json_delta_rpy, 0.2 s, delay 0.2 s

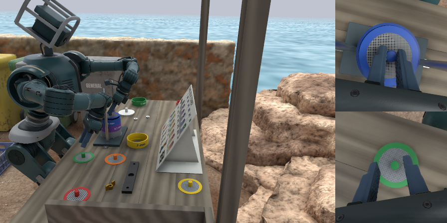R 234 -213 77, -42 -25 -87, -51 86 0, 35. L 305 -4 146, -51 -1 -86, -1 100 0, 15. Base. Camera 645 -1167 613, -4 93 -37, 100 5 2

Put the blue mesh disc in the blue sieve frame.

{"left": {"position": {"x": -0.1, "y": -0.2, "z": -13.6}, "grip": 0.00}}
